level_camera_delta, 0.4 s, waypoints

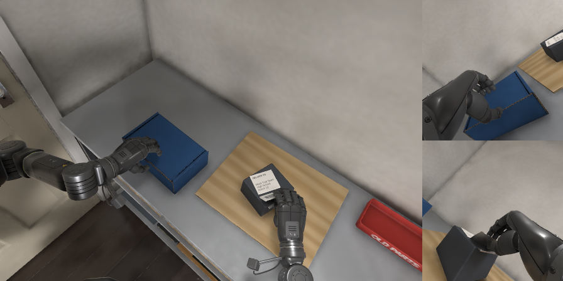R 224 746 336, 1 50 87, 1 -87 50, 6, tips 15 36 125, 21 57 125, 4 58 125, -13 59 122, -27 59 109. L -149 723 437, 34 86 38, -57 51 -65, 42, tips 15 -19 124, 21 -75 125, 4 -75 125, -12 -76 121, -28 -77 110. Base. Camera 856, 3 81 58, 100 -4 0

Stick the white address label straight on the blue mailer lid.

R499502500500500500494t501509499i500495499m500497499r500498499l500492500 L500500500500500500499t500500500i500500500m500501500r500500500l500500500 B500500500
